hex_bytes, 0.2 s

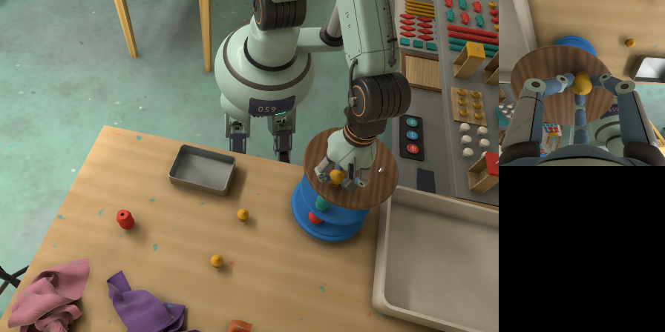R 231 684 402, 0 100 0, -75 0 66, 25, tips 0 -21 146, 16 13 146, -19 7 145. Base. Camera 962, 5 85 52, 100 -6 0

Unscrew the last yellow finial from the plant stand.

8027FC801802805734EC48008008008157EA7FA800800800800800800
